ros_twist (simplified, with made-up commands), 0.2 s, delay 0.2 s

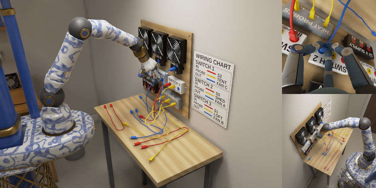R 614 125 212, 47 6 -88, -17 98 -2, 5, tips 0 -22 145, 4 0 146, -5 1 147. Base. Camera 179 -1123 771, 23 87 -44, 96 -28 -4

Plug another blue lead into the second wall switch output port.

twist: {linear: {x: 0.019, y: 0.007, z: -0.002}, angular: {x: 0.00, y: 0.00, z: 0.00}}
gripper: {position: 0.041}
thumb: {thumb_x: 0.000, thumb_y: 0.000, thumb_z: 0.000}
index: {index_x: 0.000, index_y: 0.000, index_z: 0.000}
middle: {middle_x: 0.000, middle_y: 0.000, middle_z: 0.000}
cmd_vel: {linear: {x: 0.000, y: 0.000}, angular: {z: 0.00}}
